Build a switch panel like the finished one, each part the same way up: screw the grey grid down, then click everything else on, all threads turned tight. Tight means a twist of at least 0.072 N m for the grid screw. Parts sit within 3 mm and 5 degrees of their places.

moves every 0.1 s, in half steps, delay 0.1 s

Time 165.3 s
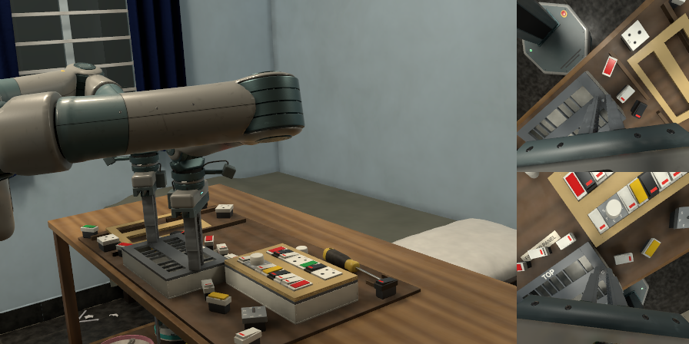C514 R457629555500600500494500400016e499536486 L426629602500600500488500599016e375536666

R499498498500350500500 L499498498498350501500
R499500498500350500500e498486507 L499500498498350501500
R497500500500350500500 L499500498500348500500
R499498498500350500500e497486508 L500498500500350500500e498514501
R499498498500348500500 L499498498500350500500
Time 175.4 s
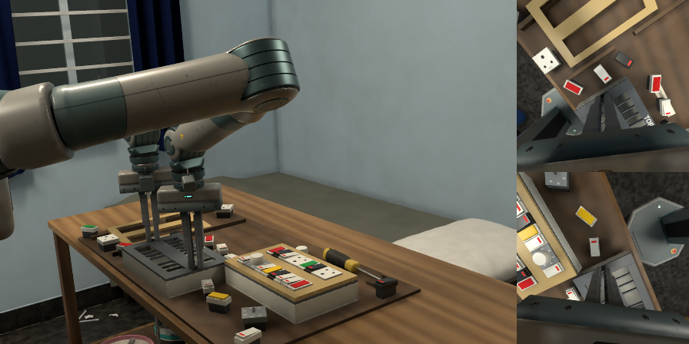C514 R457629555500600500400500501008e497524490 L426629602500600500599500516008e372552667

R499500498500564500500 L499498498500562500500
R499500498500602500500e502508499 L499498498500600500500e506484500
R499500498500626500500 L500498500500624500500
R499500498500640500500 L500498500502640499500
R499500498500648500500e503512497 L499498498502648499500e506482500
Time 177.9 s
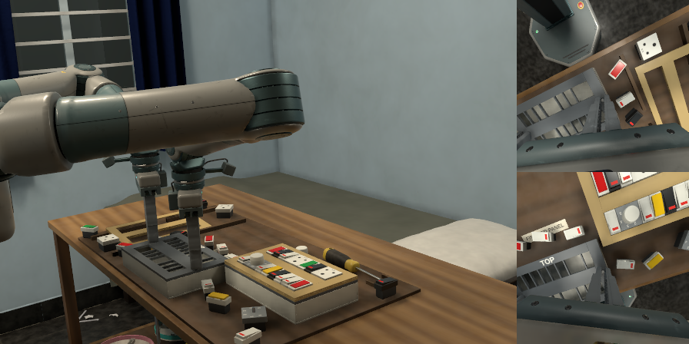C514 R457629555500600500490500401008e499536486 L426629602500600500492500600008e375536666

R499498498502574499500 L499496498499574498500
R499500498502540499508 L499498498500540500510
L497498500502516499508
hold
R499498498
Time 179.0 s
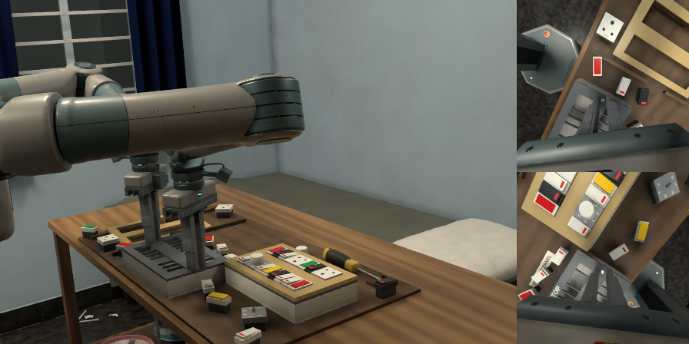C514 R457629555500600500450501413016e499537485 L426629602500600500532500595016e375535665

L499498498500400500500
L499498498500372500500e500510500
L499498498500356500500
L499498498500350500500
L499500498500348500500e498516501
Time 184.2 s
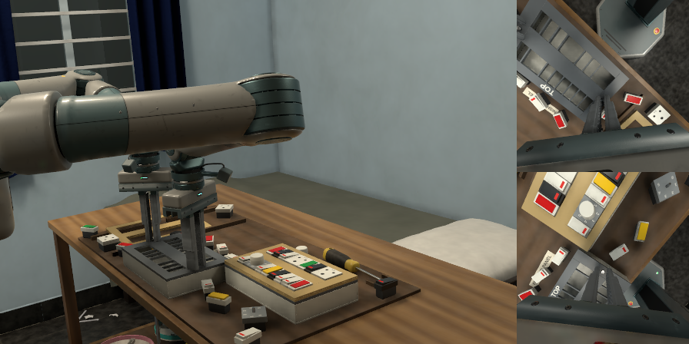C514 R457629555500600500450501413016e499537485 L426629602500600500405500531008e375539666

L499498498500650500500e505486496
Re498500504 L497498500502650499500
L499498498502650499500
L499498498500650500500
L499498498500648500500
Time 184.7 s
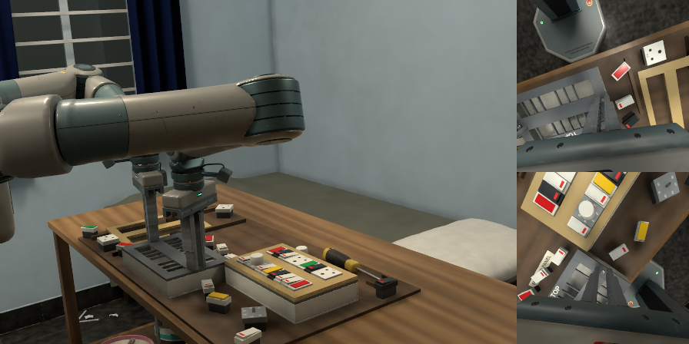C514 R457629555500600500450500413016e499537485 L426629602500600500481500598008e375536666

L499498498500634500500e505490496
L499498498500612500500
L499498498500574500500
L497498500500540500508
hold
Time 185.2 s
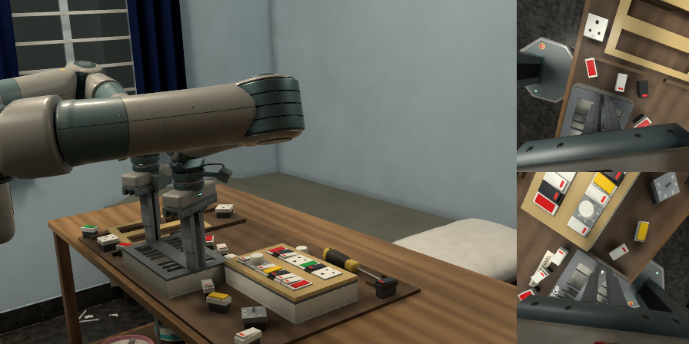C514 R457629555500600500450501413016e499537485 L426629602500600500557500582007e376534665

hold
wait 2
L499498498
hold
hold
L499498498500466500500
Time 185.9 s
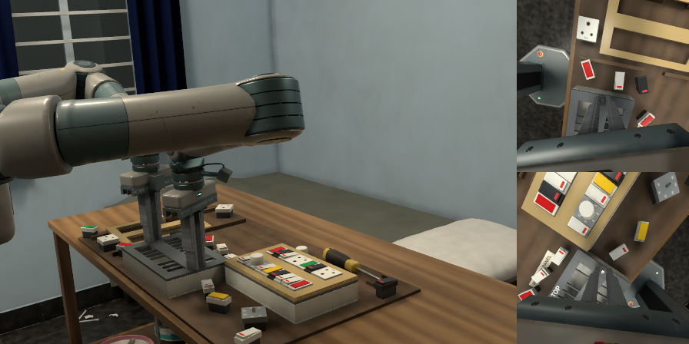C514 R457629555500600500450501413016e499537485 L426629602500600500560500580016e376534665

L499498498500432500500
L499498498500396500500
L499500498500372500500e500512500
L497500500500358500500
L497498500500352500500
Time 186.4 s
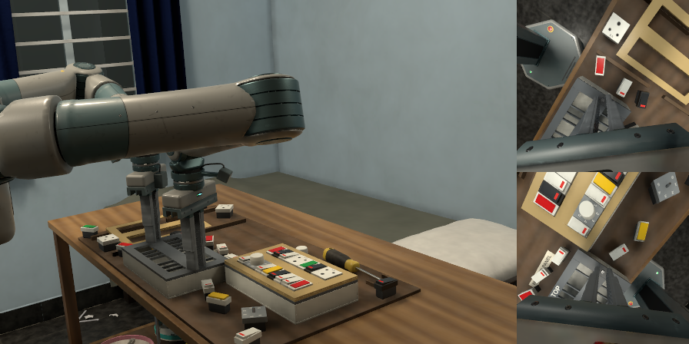C514 R457629555500600500450501413016e499537485 L426629602500600500506500600016e375536666

L497498500500352500500e497510503
L499498498500352500500
L499498498500350500500
L499500498500350500500e499516498
L499498498500360500500
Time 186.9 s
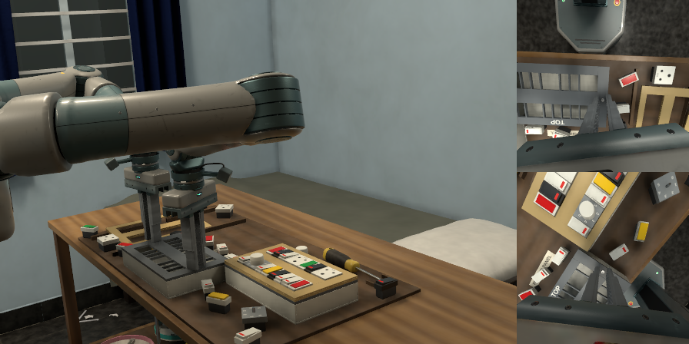C514 R457629555500600500450501413016e499537485 L426629602500600500416500555016e374539666

L499498498500374500500
L499496498500406500500
L499498498500444500491
hold
hold
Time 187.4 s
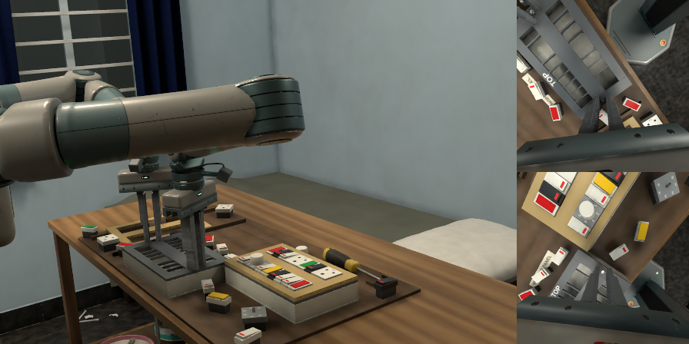C514 R457629555500600500450501413016e499537485 L426629602500600500401500487016e374541666

hold
hold
hold
hold
L499498498500520500500
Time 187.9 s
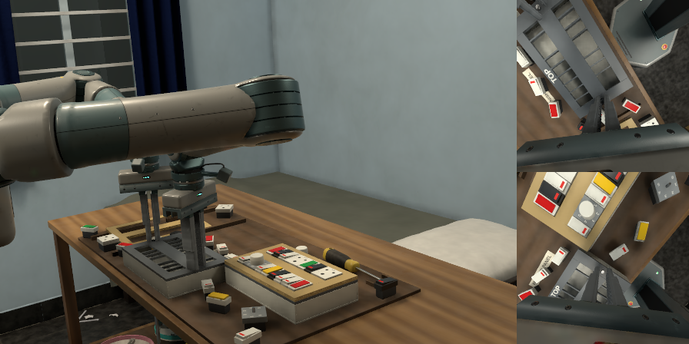C514 R457629555500600500450501413016e499538485 L426629602500600500401500485008e374541666

L499498498500552500500e504492499
L499498498500590500500
L497500500500620500500
L496500498500636500500
L496500498500644500500e506490495
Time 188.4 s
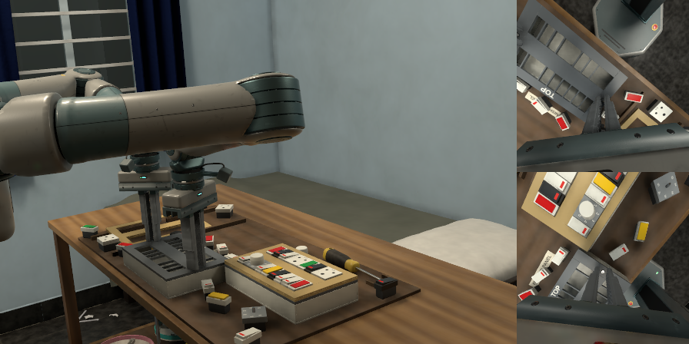C514 R457629555500600500450500413016e499537485 L426629602500600500406500535008e374539666

L497500500500648500500
L497500500500650500500
L499498498500650500500e506484495
L499498498500650500500
L499498498502646499500
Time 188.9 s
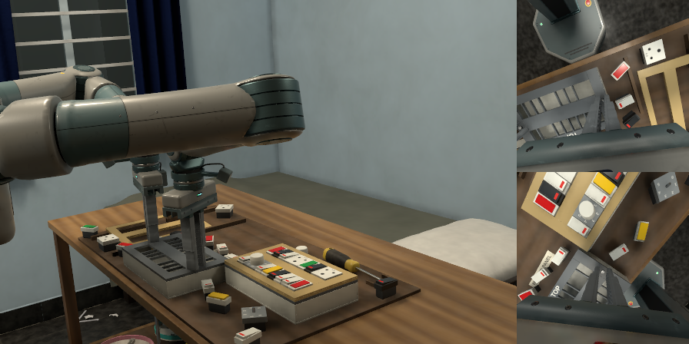C514 R457629555500600500450501413016e499538485 L426629602500600500482500598008e375536666

L499498498500634500500e503488500
L499498498500610500500
L499498498500570500500
L499498498500536500508
hold
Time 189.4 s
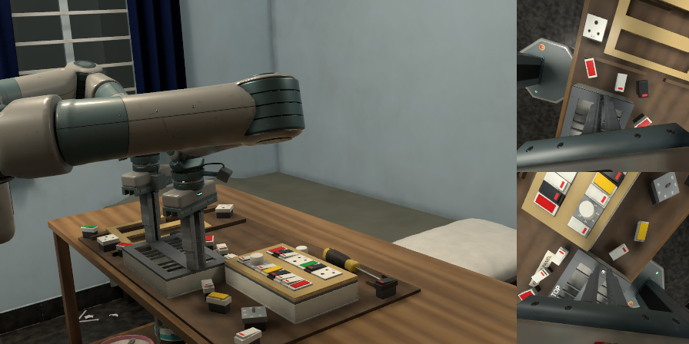C514 R457629555500600500450500413016e499537485 L426629602500600500557500582007e376534665

hold
hold
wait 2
R499484498 L499484498
R503466500500496500500 L500468503502496499500
R518446506501478504500 L503458521502472499500
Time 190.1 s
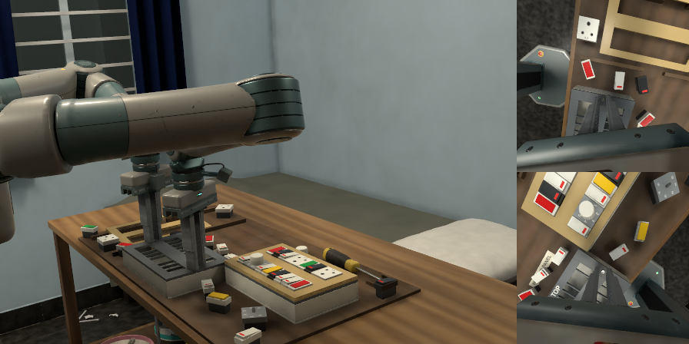C514 R457628555500600500450501413016e499536485 L426628602499600500559501580016e376533665

R539438511502456509500 L507460542500446500500
R563450517503432513500 L510474560500424500500e459490520
R578468520503418516500 L513486568500414500500e460496518
R585486519502410517500 L514496572500408500500e462500517
R588494519502406517500e501532502 L514502572500408500500e468504515
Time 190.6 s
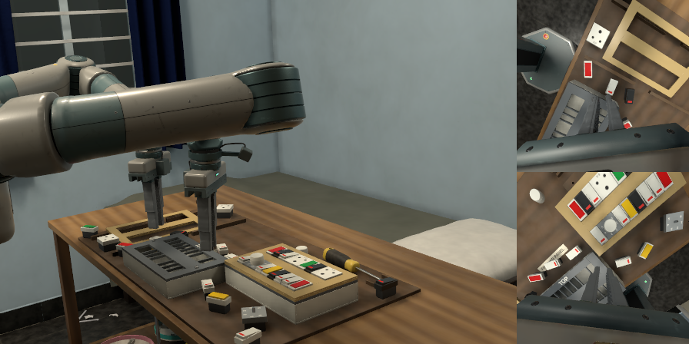C514 R467618558493600500486499401016e499533479 L428622612500600500521500598016e368531669

R589496518499404517500 L513502573500406500500e469508513
R594496517496400517500 L511504575500404500500e471506512
R597498517493398516500 L512504579500402500500
R602496518490394516500 L514504580500398500500
R604496516487392516500 L515502582502396499500
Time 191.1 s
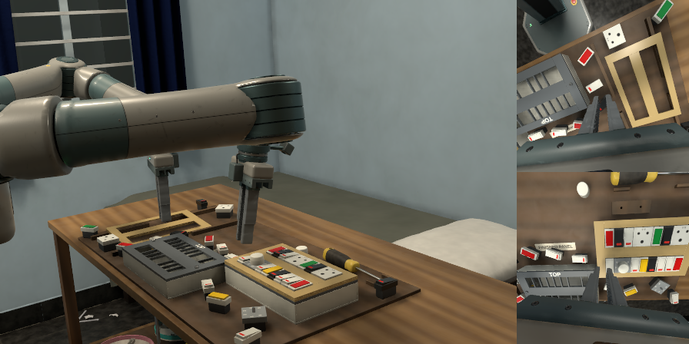C514 R487618562483598489552499415016e498538487 L431623627500600499455501589016e361532671

R611496515485390513500 L516502583503394500500
R614496516482386510500 L516502586501392502500e484504506
R619498516480384507500 L516504586500390500500e490504503
R623504518479384503534 L516504586500390500500
R628516520477384498500 L516502586502390499500
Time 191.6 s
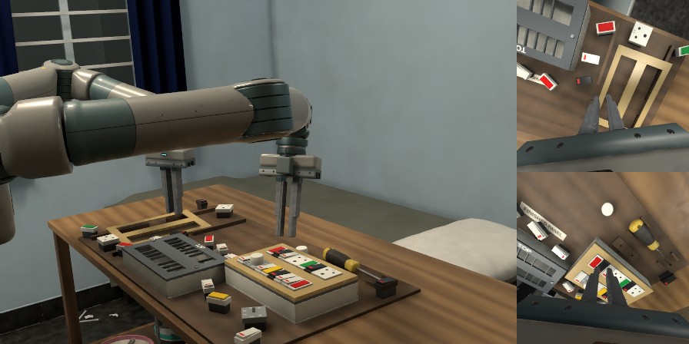C514 R510618566491594466597501477016e493540509 L435624645499600499406500533016e357533673

R629532521478384495500 L518502585502390499500
R618542520479394491500 L518502585503388500500
R602546520482410492500 L518502585501388502500e513506497
R570534514488438492500 L518502585501388502500e515504495
R539518506495464494500 L518504585502390499500e517506496
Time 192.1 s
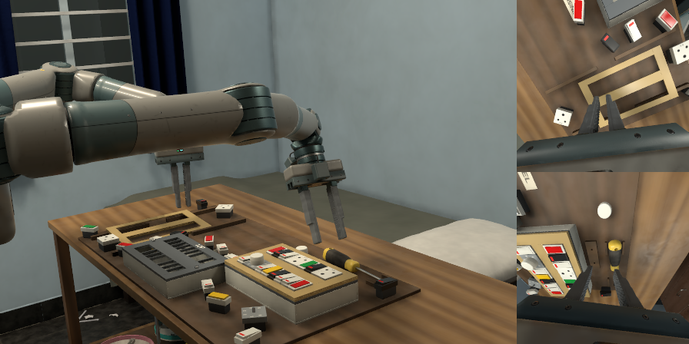C514 R534625570521588458588501547050e487545522 L438625663499600499410499456016e357534673

L516504586502390499500
R504500499 L516504586502390499500
L516502586503388500500
L518502585503388500539
L518502585503388500500
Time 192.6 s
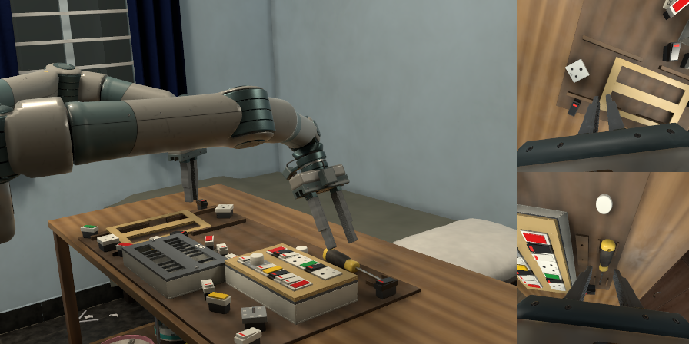C514 R537627571527587459583500556050e487545522 L442626681500600499468499405016e360536672

L516502583502390499500
L516502576502402499500
L512500563502416499500e547512484
L510500542503444500500
L504498520
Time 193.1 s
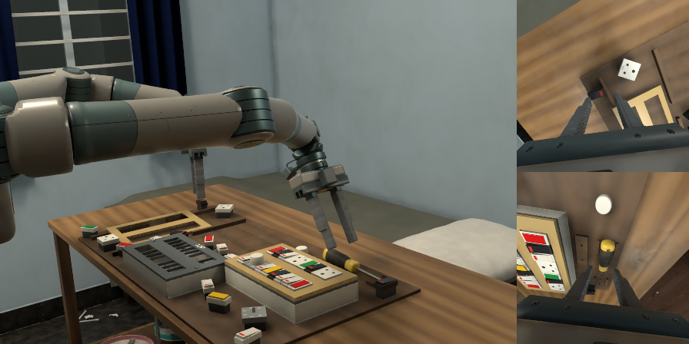C514 R537627571528587459583500556050e487545522 L445627697500600499537499407055e367538670

hold
hold
L499496498500500500500
hold
hold
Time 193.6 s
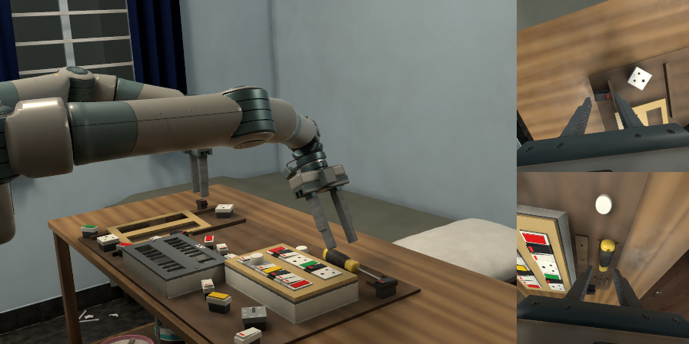C514 R537627571528587459583500556050e487545522 L446627699500600500545500410055e368538669

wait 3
R499498496 L499496496
hold
L499496496
hold
L499498496
hold
hold
R499510496
R499524496
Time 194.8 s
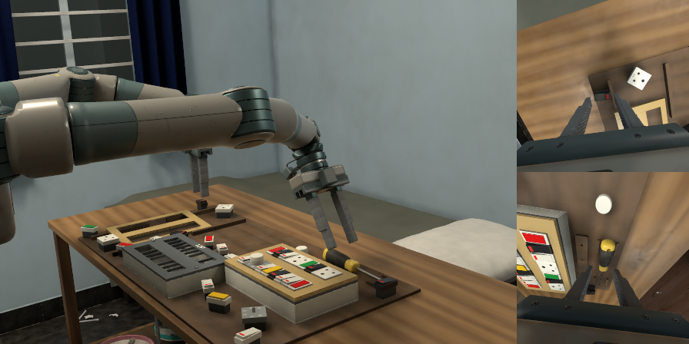C514 R537627571528587459583500556050e487545522 L446627699500600500544500410055e368538669

R500540497
R502548499500502500500
R502548499
R500540497
R499526498
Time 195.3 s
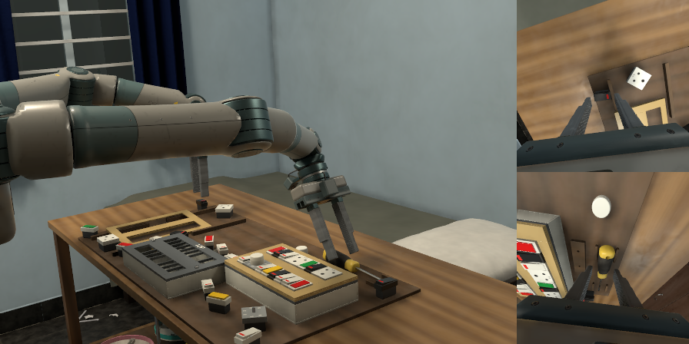C514 R537636571527587459583500555050e486551524 L446627699500600500544500410055e368538669

R499512498502500499470
hold
hold
R499498496500500500500
hold
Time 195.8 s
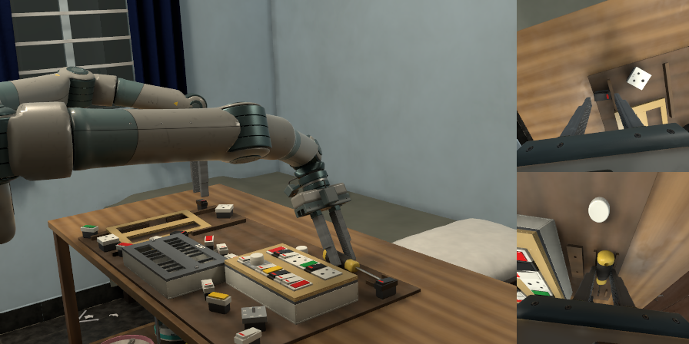C514 R537638571527587459584500555032e485552524 L446627699500600500544500410055e368538669

hold
R499494496
R499472496
R497444497
R497412497
R490394498501498502500
R467392492508492506500
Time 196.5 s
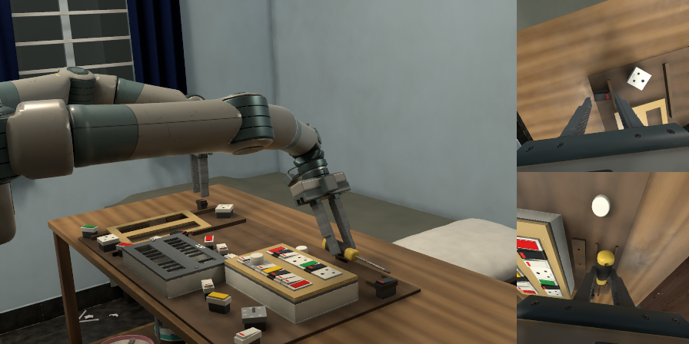C514 R537627571528587459583500555032e487545522 L446627699500600500544500410055e368538669

R437400488516484513500
R415408484521476519500
R388416477528470526500
R367422472533462532500e536450364
R347426463538456541500e531462349
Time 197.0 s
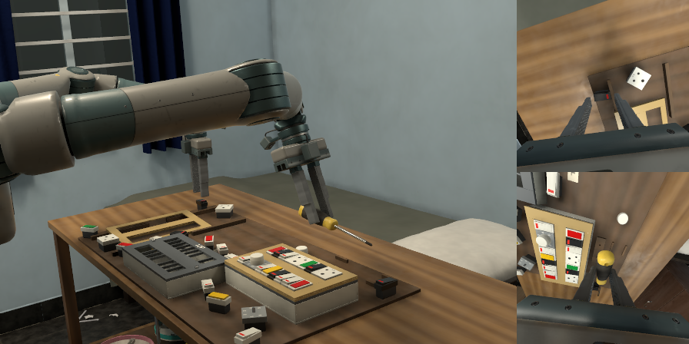C514 R520609569522595478573499569032e495530500 L446627699500600500544500410055e368538669

R336424454540450550500
R334424448538444557500
R340424445536442564500
R351428446532440568500
R365432450526440570500
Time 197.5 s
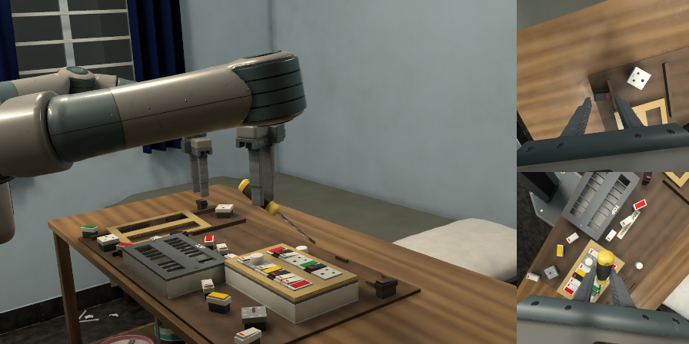C514 R488594559487599506542500591032e499529470 L446627699500600500544500410055e368538669

R378440457522440571500 L499498498
R390446468516440574500e504548502
R400454478509440574500
R408462492504440575500
R418476502499442572500
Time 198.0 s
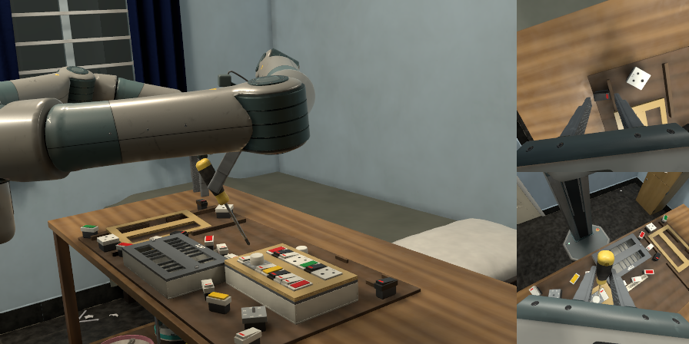C514 R466584553439579499500501600032e500539469 L446627699500600500544500410055e368538669

R428498512495448565500
R442518515493458551500
R462538511495474531500
R480544504
hold
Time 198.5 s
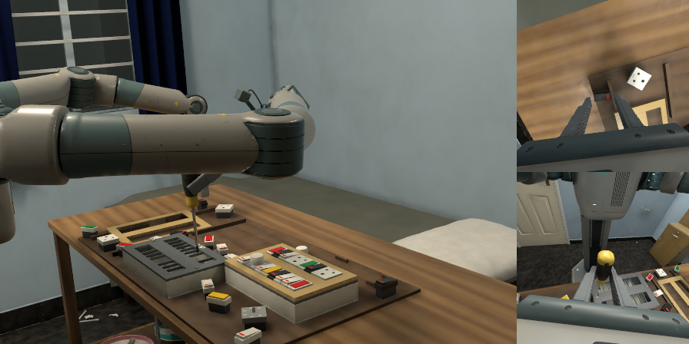C514 R456588555420555477473500596032e498552486 L446627699500600500544500410055e368538669

R497516497
hold
hold
hold
hold
hold
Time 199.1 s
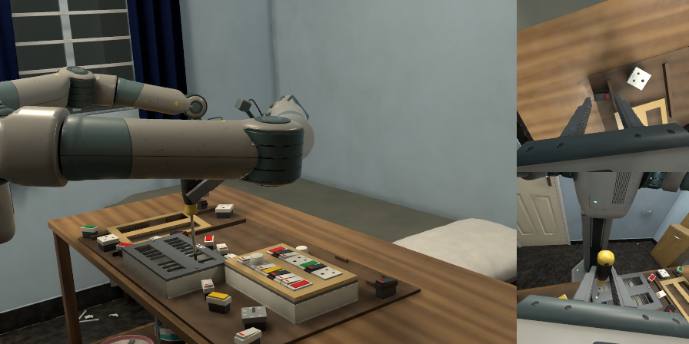C514 R456590555420555477473500596032e498553486 L446627699500600500544500410055e368538669

R499500498500518500500e503498473
R499502498500536500500
R497506497500560500500
R497508497498574501500
R499512496498564501500
R500514497500542503500
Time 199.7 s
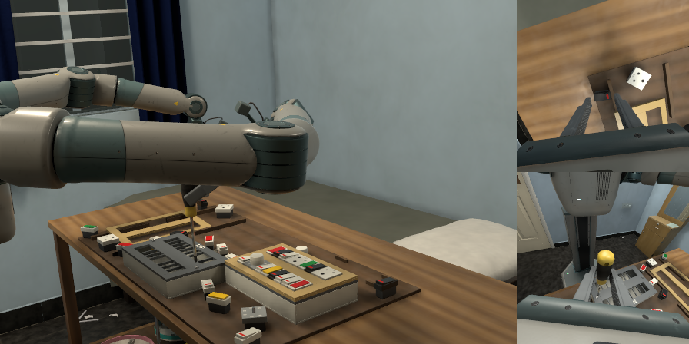C514 R455591555417555504505501600032e499555466 L446627699500600500544500410055e368538669

R500516500500520500500e497506466
R498516501500508500500e499504493
hold
hold
hold
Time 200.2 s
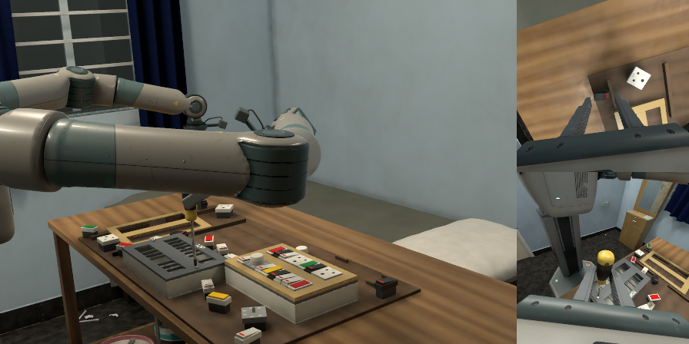C514 R455593555417554514518502598032e498555461 L446627699500600500544500410055e368538669

R500512500500516497500
R498512501500532497500
R498514501500550497500
R500514500502562496500
R502514499500570497500
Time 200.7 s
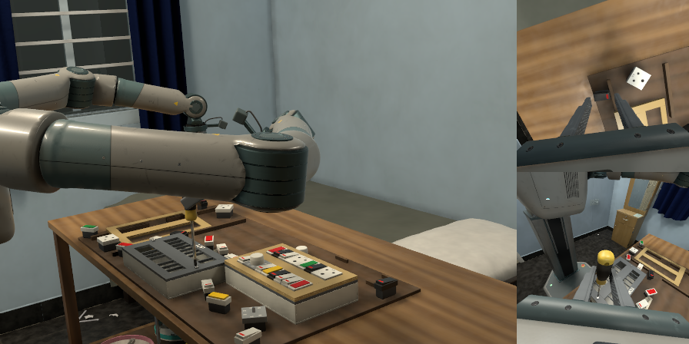C514 R455593556421553530536501593032e496555449 L446627699500600500544500410055e368539669

R503514500497574497500e466486381
R503510500496574498500e466476392
R502510499496572498500e466466405
R502508499496566498500e470466425
R500508497497556500500
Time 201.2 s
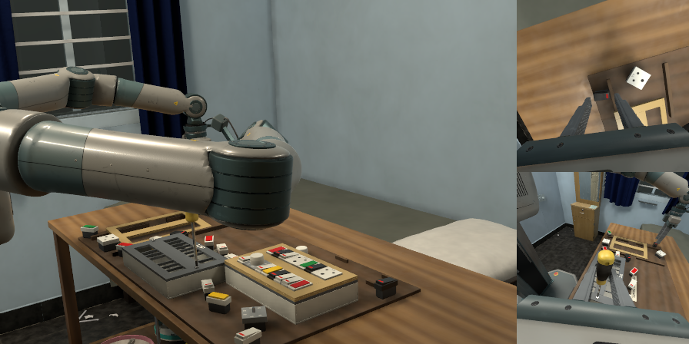C514 R456594556446554565577500564032e489551426 L446627699500600500544500410055e368539669

R499506498497536500500
hold
hold
hold
R497506497497502500500
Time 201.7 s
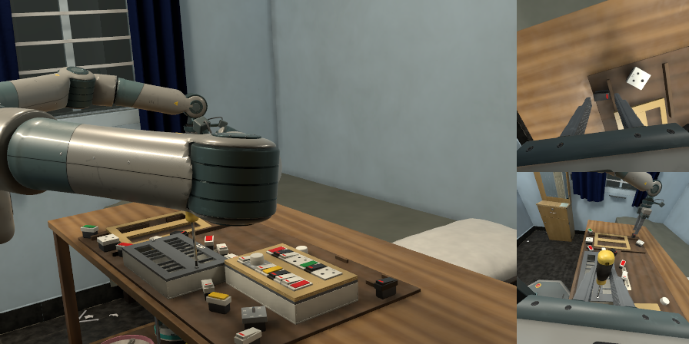C514 R456594556460554574588500547032e487548422 L446627699500600500544500410055e368539669

hold
hold
hold
R499500498496494501500
R496490501496484501500
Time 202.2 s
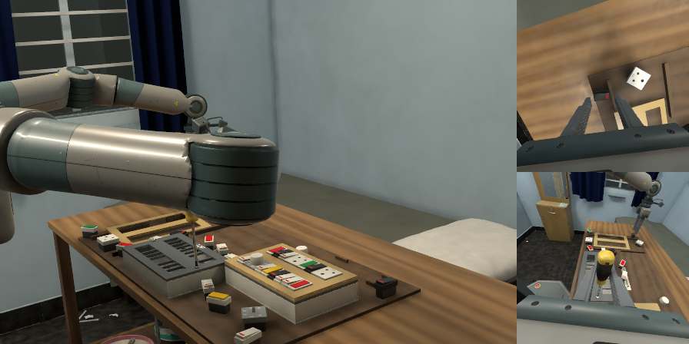C514 R456594556461554575588500547032e487548421 L446627699500600500544500410055e368539669

R482478518497470500500
R466470543499454498500
R445474574500436500500
R430484597500420500500
R422492609501412502500e549528748
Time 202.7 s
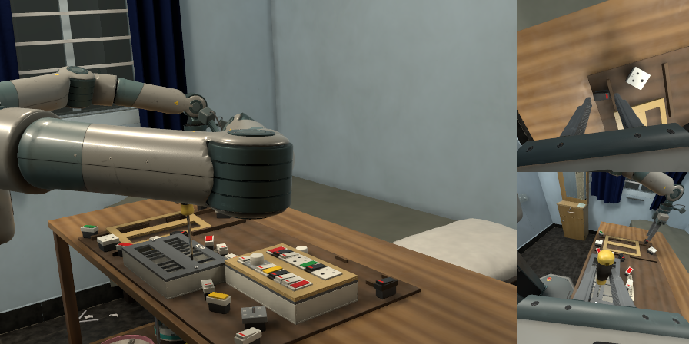C514 R451590564441555559572501570032e496551444 L446627698500600500544500410055e368538669

R419496612501412502500
R421496607503414500500
R421498602502416499500
R424498599502418499500
R428498594500420500500
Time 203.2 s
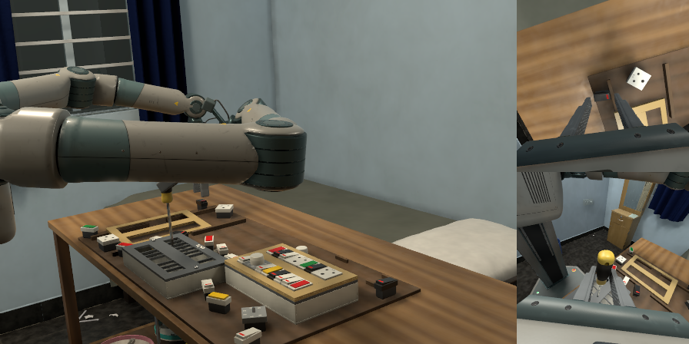C514 R436590586417555514517501598032e496555497 L446627699500600500544500410055e368538669

R432498590500424500500
R445498571502438499500
R466500543502462499500
R485500516e466490556
hold
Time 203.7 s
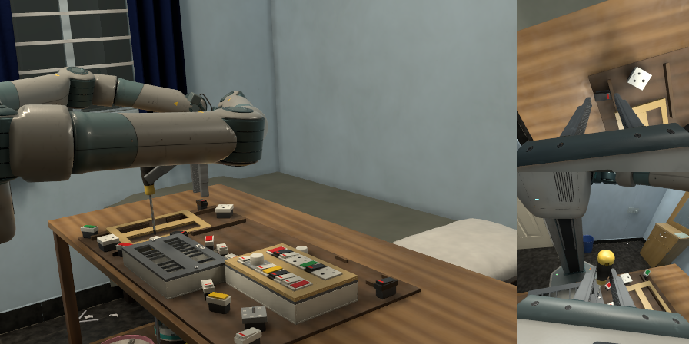C514 R425590602419554477473501596032e481554531 L445627699500600500544500410055e368538669

hold
hold
R499504498500486500500
R499510498503472500500
R499518496503470500500
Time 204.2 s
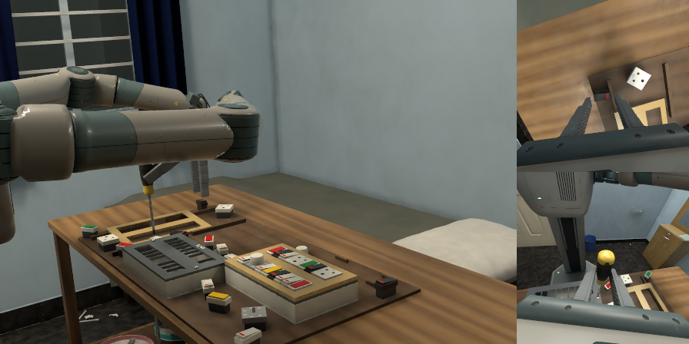C514 R425590602420554474469501595032e478553535 L446627699500600500544500410055e368538669

R499520496
R499518496
R500514494
hold
R499514496499500498500
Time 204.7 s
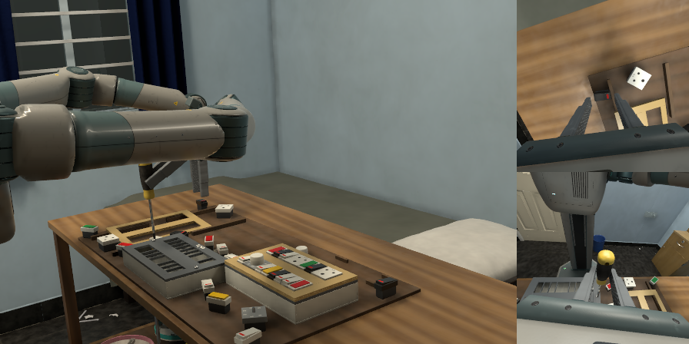C514 R425593602423554466459499591032e475554539 L446627699500600500544500410055e368538669

hold
hold
hold
hold
R499504496
R499494496
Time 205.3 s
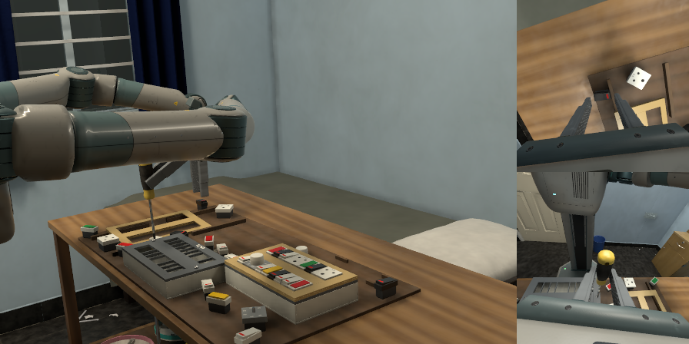C514 R425593602423554466459499591032e475555540 L446627699500600500544500410055e368538669

R499486496
R499478496
R499476496
hold
hold
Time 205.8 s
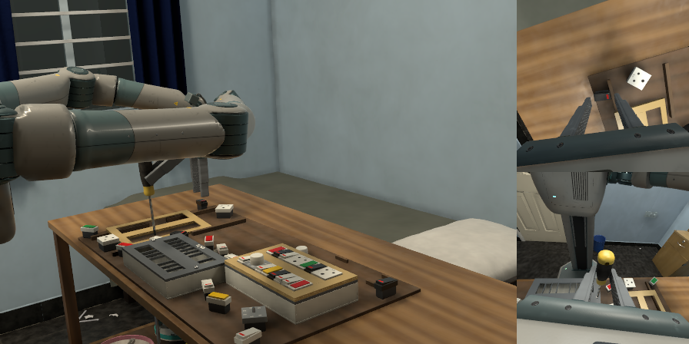C514 R425590602424555466459500591032e475553539 L446627699500600500544500410055e368538669

hold
hold
R499504496500500503500
R498510494498500504500
R498516494
R497520497
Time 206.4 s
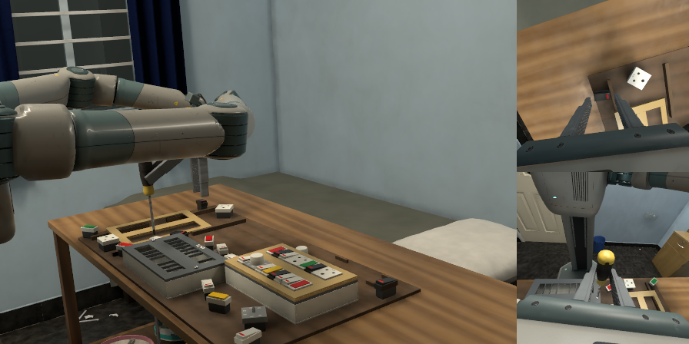C514 R425591601423553465459500591032e475554539 L446627699500600500544500410055e368538669

R497518497
R497516497
hold
R499508496500500500500
hold
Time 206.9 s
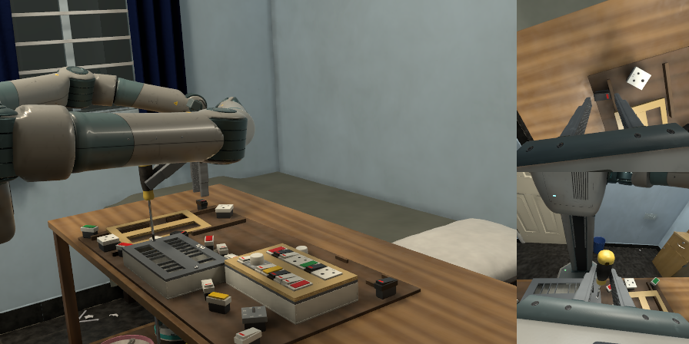C514 R425593601422553465459500591032e475556540 L446627699500600500544500410055e368538669

hold
hold
hold
R497508497502516499500
R499508498502532499500
